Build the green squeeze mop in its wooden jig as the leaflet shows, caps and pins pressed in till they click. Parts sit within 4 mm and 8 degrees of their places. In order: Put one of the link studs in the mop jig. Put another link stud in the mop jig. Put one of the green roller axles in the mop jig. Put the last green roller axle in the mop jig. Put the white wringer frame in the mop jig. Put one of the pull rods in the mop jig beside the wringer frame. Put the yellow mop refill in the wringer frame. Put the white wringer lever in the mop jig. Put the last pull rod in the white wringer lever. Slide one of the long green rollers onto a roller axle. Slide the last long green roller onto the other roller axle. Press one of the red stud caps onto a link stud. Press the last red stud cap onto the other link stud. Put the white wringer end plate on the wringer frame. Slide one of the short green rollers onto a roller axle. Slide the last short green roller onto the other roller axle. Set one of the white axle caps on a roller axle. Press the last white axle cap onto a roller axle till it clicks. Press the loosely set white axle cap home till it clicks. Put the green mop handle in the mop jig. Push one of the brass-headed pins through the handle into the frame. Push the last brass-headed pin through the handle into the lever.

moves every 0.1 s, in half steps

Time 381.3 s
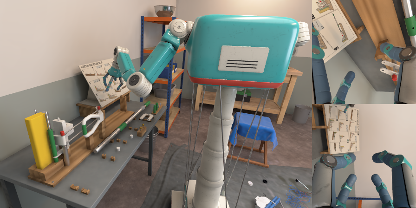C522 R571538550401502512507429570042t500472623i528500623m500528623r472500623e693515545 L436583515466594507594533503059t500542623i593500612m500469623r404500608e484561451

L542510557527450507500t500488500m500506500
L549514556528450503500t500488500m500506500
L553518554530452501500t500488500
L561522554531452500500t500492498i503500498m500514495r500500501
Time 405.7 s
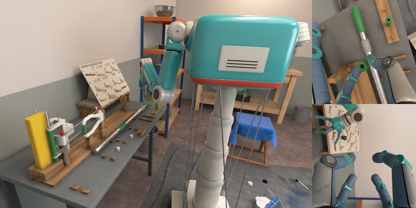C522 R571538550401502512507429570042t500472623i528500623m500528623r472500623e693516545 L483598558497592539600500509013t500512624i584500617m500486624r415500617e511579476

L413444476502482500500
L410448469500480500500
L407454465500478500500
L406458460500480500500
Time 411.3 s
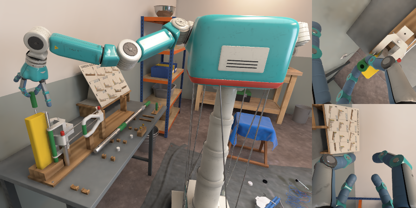C522 R571538550401502512507429570042t500472623i528500623m500528623r472500623e693516545 L387560407463592515537500593012t500512624i584500617m500486624r415500617e472524426

L495510495
L496510497
L497512495
L497512495
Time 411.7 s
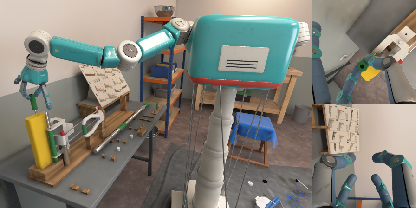C522 R571538550401502512507429570042t500472623i528500623m500528623r472500623e693516545 L387563407462591515537500593012t500512624i584500617m500486624r415500617e472525426

L496510497
L498508498
L499504496
hold
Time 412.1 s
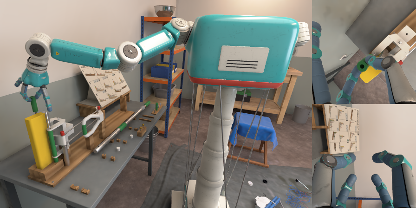C522 R571538550401502512507429570042t500472623i528500623m500528623r472500623e693516545 L387565407462591515537500593012t500512624i584500617m500486624r415500617e472526426

hold
L497512495
L497528495
L496542497
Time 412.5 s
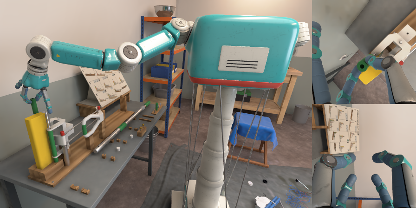C522 R571538550401502512507429570042t500472623i528500623m500528623r472500623e693516545 L387568407462591515537500593012t500512624i584500617m500486624r415500617e472527427

L496548497
L496546497
L497540495
L497532495
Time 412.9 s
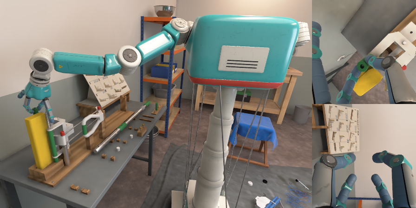C522 R571538550401502512507429570042t500472623i528500623m500528623r472500623e693516545 L387578407462591515537500593012t500512624i584500617m500486624r415500617e472530429

L497524495
hold
hold
L497500495
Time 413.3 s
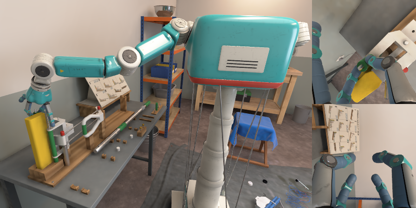C522 R571538550401502512507429570042t500472623i528500623m500528623r472500623e693516545 L387581407462591515537500593012t500512624i584500617m500486624r415500617e472531430

hold
Lt500496498m500507497
Lt500499499m500502499
Lt500501500m500499500
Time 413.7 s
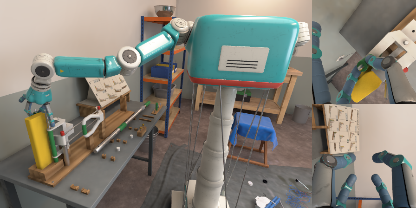C522 R571538550401502512507429570042t500472623i528500623m500528623r472500623e693516545 L387581407462591515537500593013t500513624i584500617m500486624r415500617e472531430

Lt500502500m500498500
Lt500503500m500497500
Lt500504500m500496500
Lt500507499i506500496m500494499r495500496
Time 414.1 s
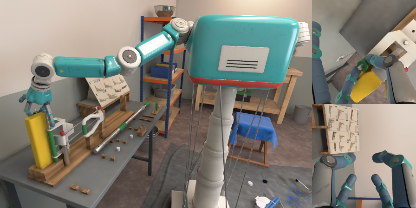C522 R571538550401502512507429570042t500472623i528500623m500528623r472500623e693516545 L387581407462591515537500593019t500516624i584500617m500483624r415500617e472531430

Lt500505499i509500494r492500494
Li510500493m500497499r491500493
Lt500501500i507500495r493500494
Li504500497r495500496
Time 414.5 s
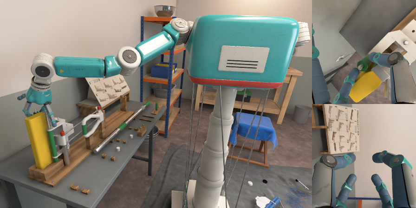C522 R571538550401502512507429570042t500472623i528500623m500528623r472500623e693516545 L387581407462591515537500593028t500521623i594500611m500479623r407500611e472531430

Li502500498
Li501500499
hold
hold
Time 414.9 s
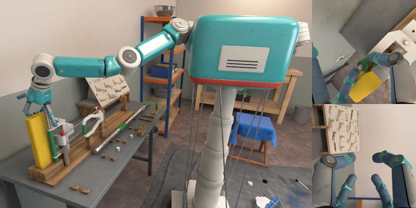C522 R571538550401502512507429570042t500472623i528500623m500528623r472500623e693516545 L387581407462591515537500593029t500521623i596500609m500479623r404500609e472531430

L496474497t500501500m500499500
L498448502
L505432519500502498500
L510432547500504498500
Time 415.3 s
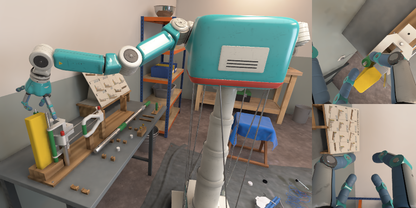C522 R571538550401502512507429570042t500472623i528500623m500528623r472500623e693516545 L388572409463592515538500593030t500522623i596500609m500478623r404500609e474530427

L503454584498508498500
L497484615498512498500
L497500628500512498500e499550540
L507508627500512498500
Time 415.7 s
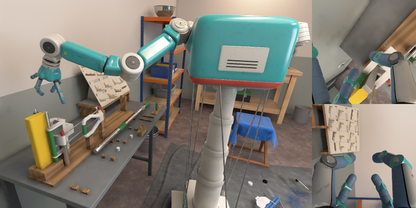C522 R571538550401502512507429570042t500472623i528500623m500528623r472500623e693516545 L388566433465592516544501590030t500522623i596500609m500478623r404500609e475538431

L516510625498514498500
L522512622500514498500
L529514621500514500500
L534516622500514500500
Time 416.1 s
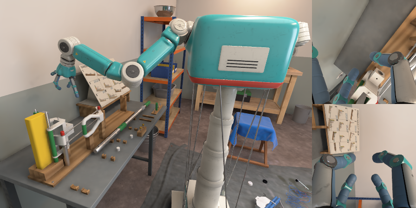C522 R571538550401502512507429570042t500472623i528500623m500528623r472500623e693516545 L393570460467593519553501585030t500522623i596500609m500478623r404500609e476548439

L541516619500514498500
L546514616500514498500
L550514613500514498500
L555516612500514498500
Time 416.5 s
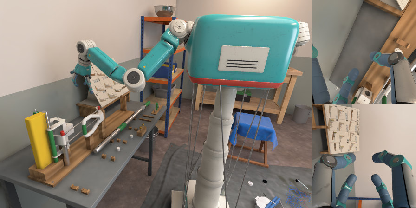C522 R571538550401502512507429570042t500472623i528500623m500528623r472500623e693516545 L403573487470593521561501579030t500522623i596500609m500478623r404500609e478556448

L560518607498516498500
L564518603498516498500
L571520599500516498500
L576522595502516498500
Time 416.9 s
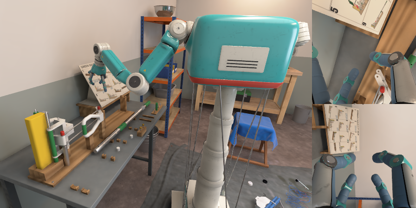C522 R571538550401502512507429570042t500472623i528500623m500528623r472500623e693516545 L417578511474594524570502571030t500522623i596500609m500478623r404500609e481562457

L581526592500516498500
L583526589500518500500
L588528583502518500500
L593530580502518498500
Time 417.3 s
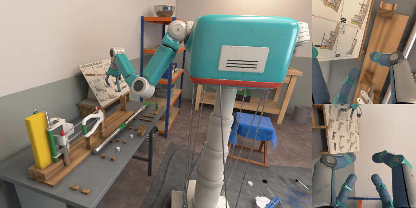C522 R571538550401502512507429570042t500472623i528500623m500528623r472500623e693516545 L436584531477594527579501561030t500522623i596500609m500478623r404500609e487569466

L594532574500518498500
L597534571500518498500
L600538565502520500500e537520529
L603540558502520500500e540518524
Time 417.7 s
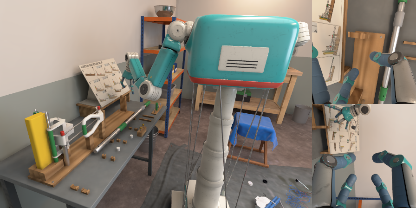C522 R571538550401502512507429570042t500472623i528500623m500528623r472500623e693515545 L458592547482593530587501549030t500522623i596500609m500478623r404500609e496574472

L604542552502520500500e547518523
L605544548502520500500e549518521
L607548540502520500500e550516515
L606550534504520499500e549514511
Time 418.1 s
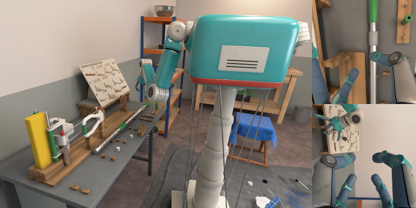C522 R571538550401502512507429570042t500472623i528500623m500528623r472500623e693516545 L482603558486593534593501536030t500522623i596500609m500478623r404500609e507578474

L597550526504518499500e546510506
L588548520502516500500e541506508
L574542516502514500500e533504508
L561534511502512500500
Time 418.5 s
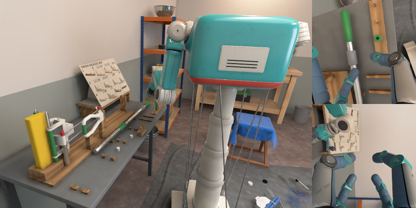C522 R571538550401502512507429570042t500472623i528500623m500528623r472500623e693515545 L501613564491592537597500524030t500522623i596500609m500478623r404500609e516579473

L548526505502510500500
L536520503502506500500
L518510501
hold
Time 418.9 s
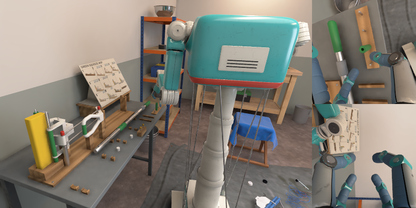C522 R571538550401502512507429570042t500472623i528500623m500528623r472500623e693516545 L509618565492592539598501519030t500522623i596500609m500478623r404500609e520580472

hold
hold
hold
hold
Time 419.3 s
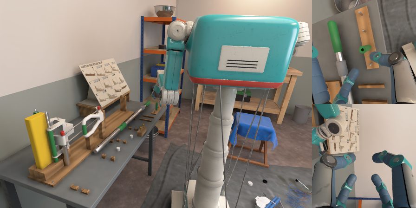C522 R571538550401502512507429570042t500472623i528500623m500528623r472500623e693516545 L509618565492592539598500519030t500522623i596500609m500478623r404500609e520580472

L500496498
hold
hold
L500496498
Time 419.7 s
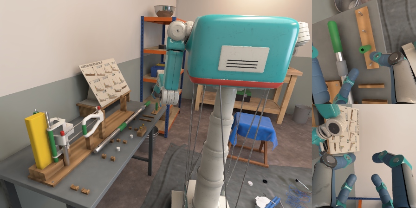C522 R571538550401502512507429570042t500472623i528500623m500528623r472500623e693516545 L510618565492592539598500519030t500522623i596500609m500478623r404500609e520580472

hold
L498500500t500501500m500499500
L495518507
L493538515
